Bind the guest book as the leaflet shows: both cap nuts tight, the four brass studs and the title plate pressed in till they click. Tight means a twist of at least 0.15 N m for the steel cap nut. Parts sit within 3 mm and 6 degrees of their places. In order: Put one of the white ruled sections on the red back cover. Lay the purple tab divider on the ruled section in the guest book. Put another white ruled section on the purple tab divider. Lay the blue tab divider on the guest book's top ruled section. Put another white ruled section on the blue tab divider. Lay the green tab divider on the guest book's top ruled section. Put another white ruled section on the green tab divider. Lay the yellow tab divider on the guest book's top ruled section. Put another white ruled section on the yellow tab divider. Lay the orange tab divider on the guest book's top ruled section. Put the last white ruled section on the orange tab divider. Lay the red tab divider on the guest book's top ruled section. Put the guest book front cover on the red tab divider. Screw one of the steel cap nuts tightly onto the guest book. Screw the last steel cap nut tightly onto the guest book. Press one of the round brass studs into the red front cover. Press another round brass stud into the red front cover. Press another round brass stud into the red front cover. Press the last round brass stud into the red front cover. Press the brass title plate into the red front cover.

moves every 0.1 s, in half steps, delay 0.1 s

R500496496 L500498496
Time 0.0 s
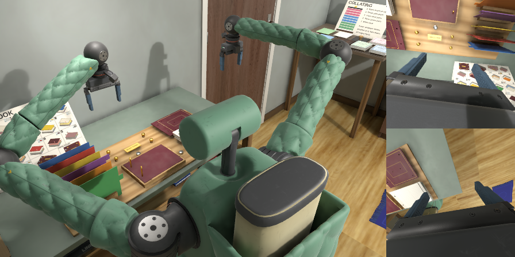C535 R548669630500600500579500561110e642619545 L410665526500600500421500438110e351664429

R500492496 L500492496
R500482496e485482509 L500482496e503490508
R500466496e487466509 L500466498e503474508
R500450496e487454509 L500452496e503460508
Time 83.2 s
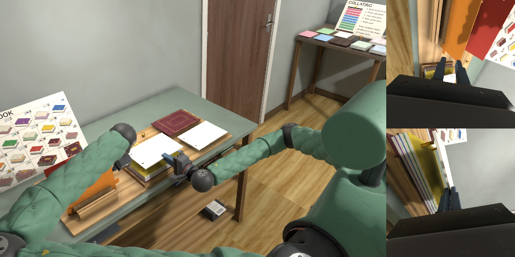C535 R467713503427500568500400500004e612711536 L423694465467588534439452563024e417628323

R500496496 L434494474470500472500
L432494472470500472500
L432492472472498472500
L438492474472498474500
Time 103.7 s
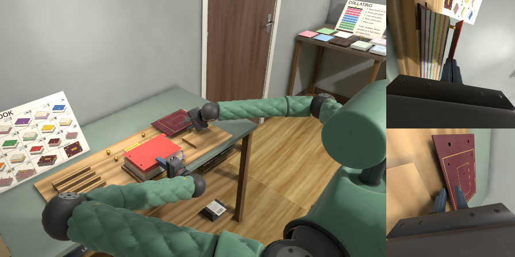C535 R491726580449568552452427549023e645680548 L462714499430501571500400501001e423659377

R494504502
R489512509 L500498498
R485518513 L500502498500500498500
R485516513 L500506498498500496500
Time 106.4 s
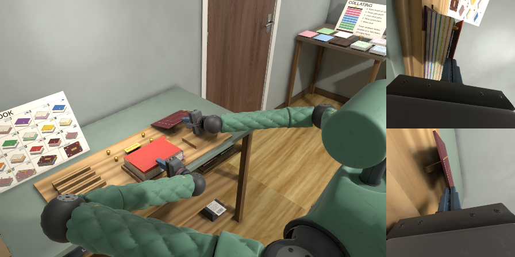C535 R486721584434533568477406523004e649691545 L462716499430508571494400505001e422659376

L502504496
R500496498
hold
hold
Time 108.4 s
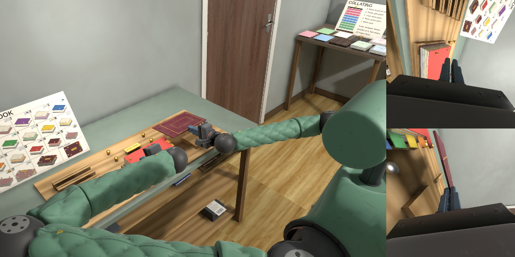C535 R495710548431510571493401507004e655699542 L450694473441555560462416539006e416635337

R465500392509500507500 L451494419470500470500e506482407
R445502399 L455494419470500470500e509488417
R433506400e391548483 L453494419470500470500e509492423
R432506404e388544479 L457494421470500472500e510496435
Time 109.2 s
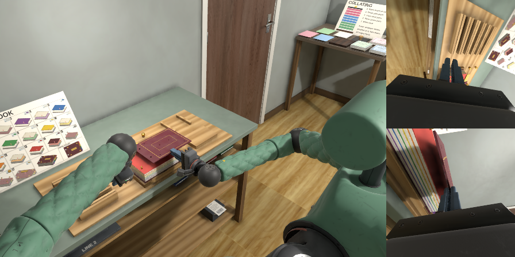C535 R475712507430502572498400501004e620717534 L431692440472592528436460566006e420630301

R472504464500498502500e455516483 L459490420470500472500e506506474
R487500485 L463490426472500474500e505506482
L468488434474500476500e503502490
L477490451479500483500e500500498
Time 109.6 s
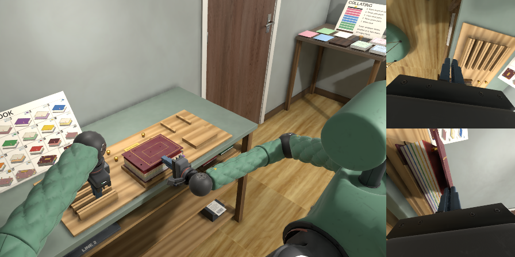C535 R468713499430502571499400501004e610721531 L422690424492599509431488571006e422631293

L488494477490500493500e497502508
hold
hold
hold
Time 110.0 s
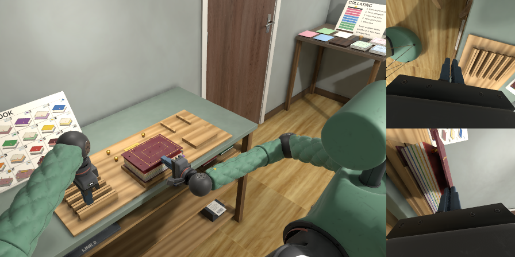C535 R468713499430502571499400501004e610720531 L418690417500600501430500571006e423631291

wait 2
L504496500
R504496502 L506496502
hold
L504496502
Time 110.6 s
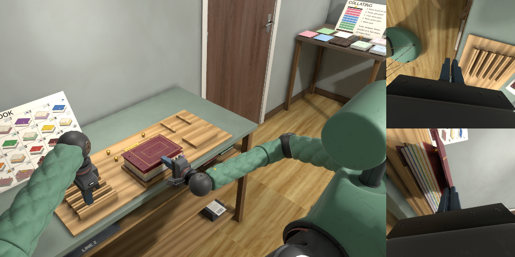C535 R468713499430502571499400501004e610720531 L418690418500600501430499571006e423631291

hold
hold
R504498500502500502500
hold
R504500502504502504500
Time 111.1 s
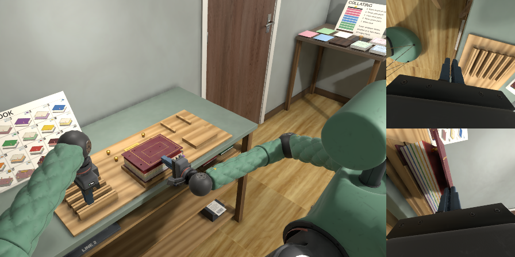C535 R468713499430501571499400501004e610720531 L418690418500600501430499571006e423631291

R504500502
R502502500500500500500
R502502500496500496500
R502502500494500494500
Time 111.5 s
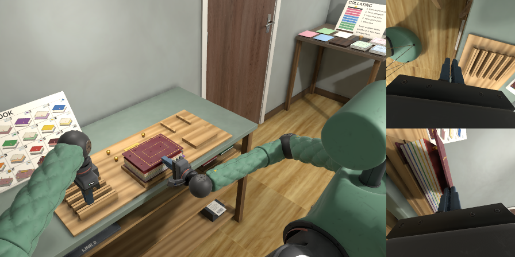C535 R468714500430500572500400500004e611721530 L418690418500600501430499571006e423631291

R504500500493500492500
R504498500496500494500
hold
R502498500498500500500
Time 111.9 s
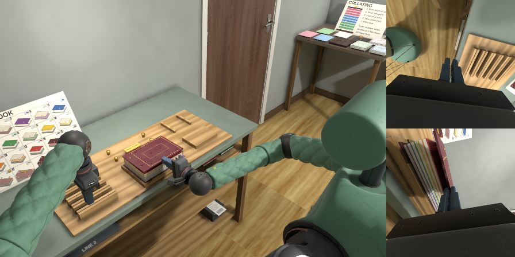C535 R468715500430506571495400504004e610721531 L418690418500600501430499571006e423631291

hold
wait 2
R502498500500500500515
R502498500500500500505
R508496499
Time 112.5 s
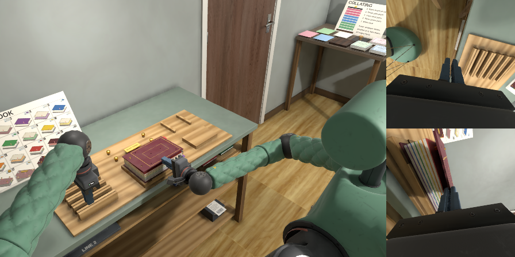C535 R468715500430507571495400505004e610721531 L418690418500600501430499571006e423631291

R518496499
R534494500
R548494501
R554490502498500498500
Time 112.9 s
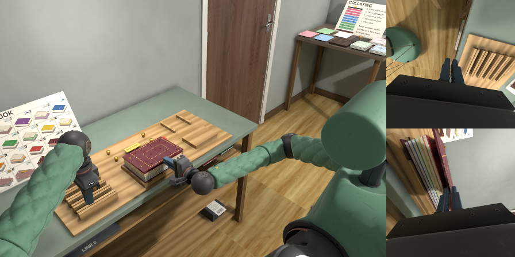C535 R471715500430507571495400505007e613721531 L418690418500600501430499571006e423631291

R552486503494500494500e533486514
R541482509487500487527
R523480517481500479500
R512480525474500474500
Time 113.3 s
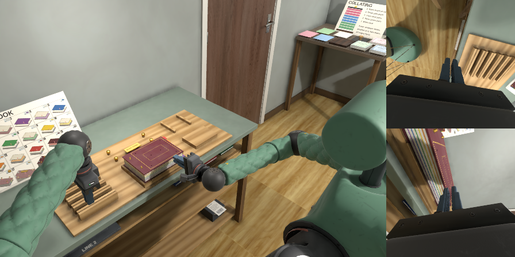C535 R481713500431514571490401510013e621718534 L419690418500600501430499571006e423631291

R508482526470500472500
R508486528470502472500
R506492530470502472500e491466515
R506498536470500470500
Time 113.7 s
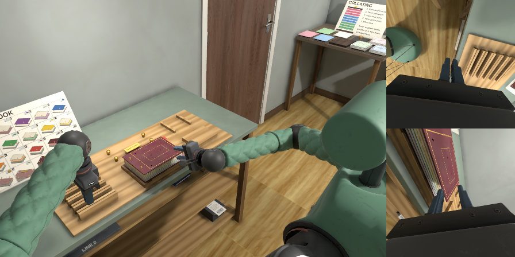C535 R482710506436540566472408528034e621712537 L418690418500600501430499571006e423631291

R504498536470500472500
R506502538470500472500
R504502536470500472500
R506502536470500472500
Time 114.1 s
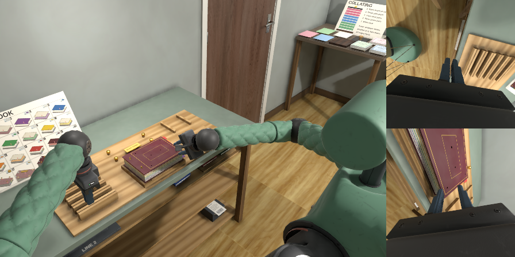C535 R483710513447565555455424546034e620706540 L418690418500600501430499571006e423631291

R506502534470500472500
R506500536470500472500
R506500536470500470500
R506500534470500472500
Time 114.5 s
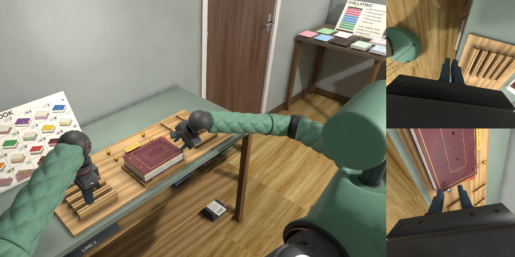C535 R484711520462584539441446560034e617702541 L418690418500600501430499571006e423631291

R506498534472500472500
R506498534472500472500
R506498534470500470500e464460506
R508502532472500472500e473440514
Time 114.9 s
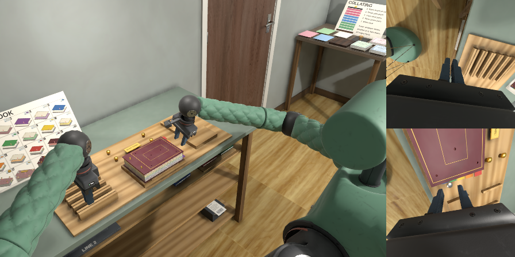C535 R484712527481596520433472568034e612698541 L418690418500600501430499571006e423631291

R508506532474500476500e477440514
R507532522481502481500e480474503
R505562514489502489500e488508495
R502574504496500496500
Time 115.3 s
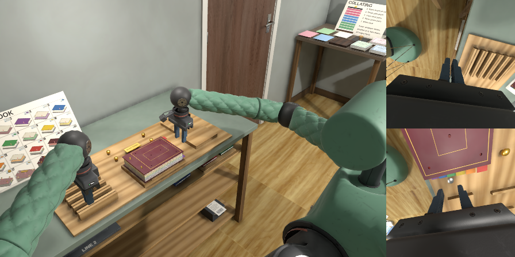C535 R485715533498600502430497572034e609688544 L418690418500600501430499571006e423631291

R502562502
R504534500
L504496500
R502500500
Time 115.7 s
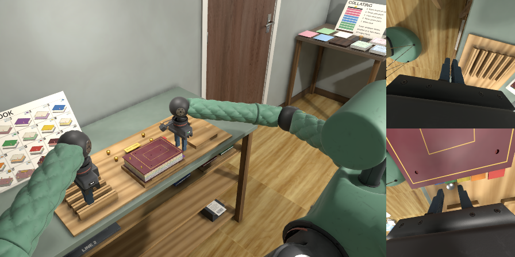C535 R485727534500600500430500572034e610693543 L418690418500600501430499571006e423631291

hold
R502498500
hold
hold
R502518500
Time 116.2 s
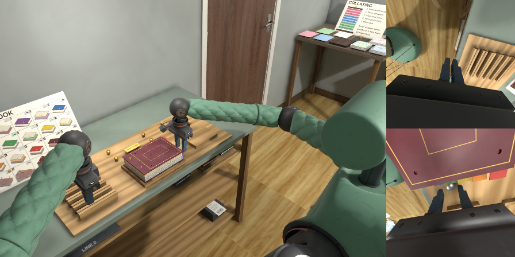C535 R485728534500600500430500572034e610693543 L419690418500600501430499571006e423631291

R500538500
R500536500
R502516500
hold
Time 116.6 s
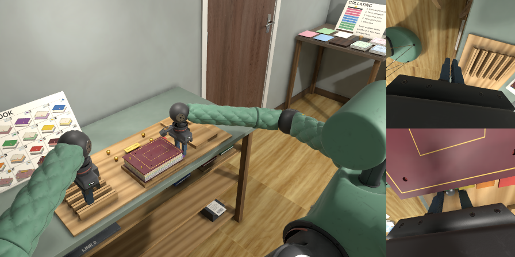C535 R485734534500600500430500572034e610695542 L419690418500600501430499571006e423631291

hold
R502496498500500500466
hold
hold
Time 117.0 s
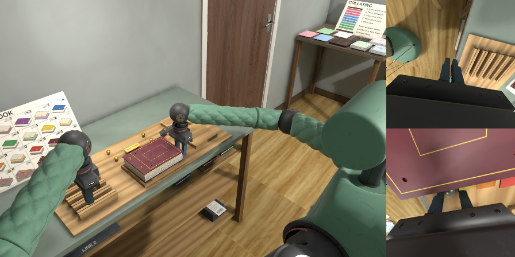C535 R485734534500600500430500572034e610696542 L419690418500600501430499571006e423631291

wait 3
R502496500
R502490500
R502478500
R502456500
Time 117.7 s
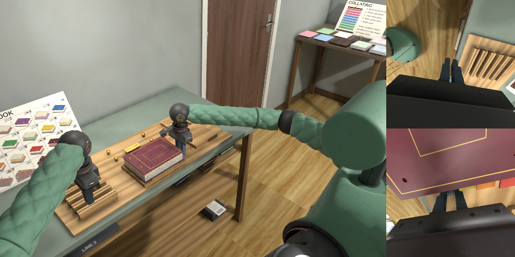C535 R485734534500600500430500572020e610695542 L419690418500600501430499571006e423631291

R502434500
R498414496500498500500
R487410491500494500500e468442508
R465428478500484500500e450430505
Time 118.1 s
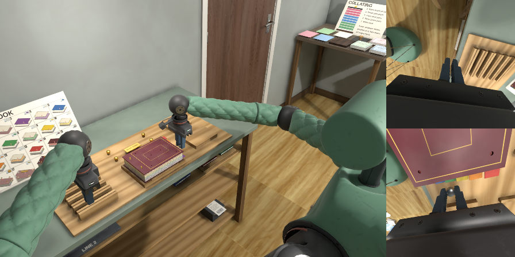C535 R485722534500600500430500571020e609691543 L419690418500600501430499571006e423631291

R442452466500474500500e429448493
R421476451500466500500e404478476
R410490446500462500500e396492467
R408496444500460502500e395494463
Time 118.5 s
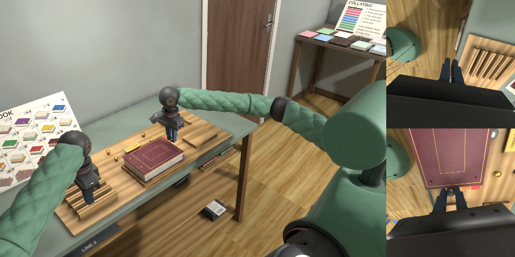C535 R473711527500600500419500559020e597680542 L419689418500600501430499571006e423631291

R408496444500458502500e397490459
R408494444500458502500
R406496442500458502500
R410496446500462502500
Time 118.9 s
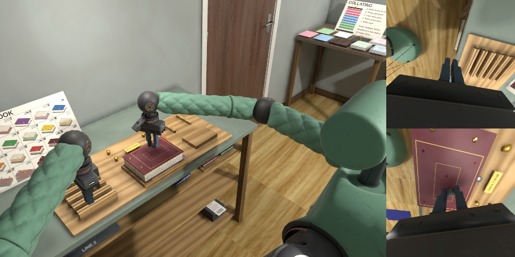C535 R453711516501600500405501532020e577677535 L419690418500600501430499571006e423631291

R417500449500464502500
R433504458500470500500
R454508471500478500500
R477508487
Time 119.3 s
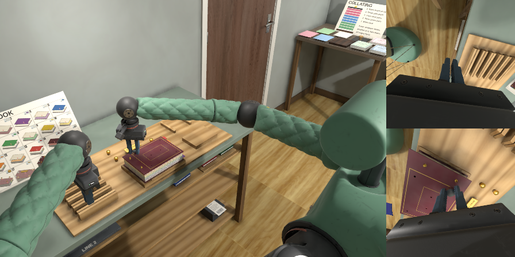C535 R436712505501600500400501508020e560675525 L418690418500600501430499571006e423631291

R494506496500496502500
hold
hold
hold
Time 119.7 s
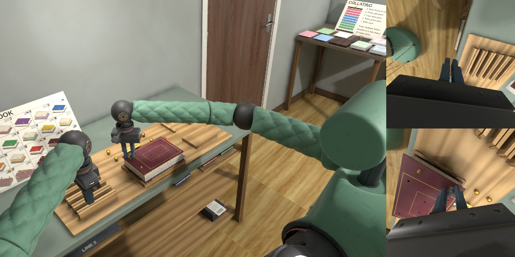C535 R433714504500600500400500502020e557676523 L419690418500600501430499571006e423631291

hold
hold
hold
R504498498
R504502498
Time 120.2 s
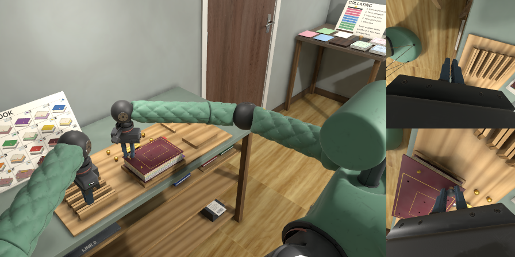C535 R432714504500600500400500502020e557676523 L418690418500600501430499571006e423631291

R504504498
R504506500
R504508500
R502508500500504502500
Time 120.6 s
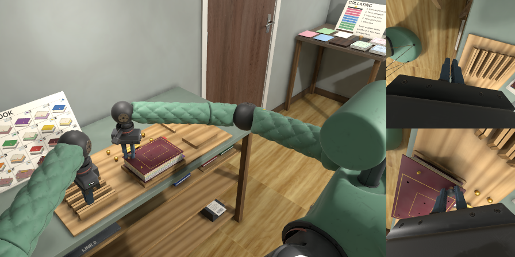C535 R433715503500600500400500502020e557676523 L419690418500600501430499571006e423631291

R502502500500524502500e487504491
R504498500500548500500
R504496500500578500500
R504496500500602500500
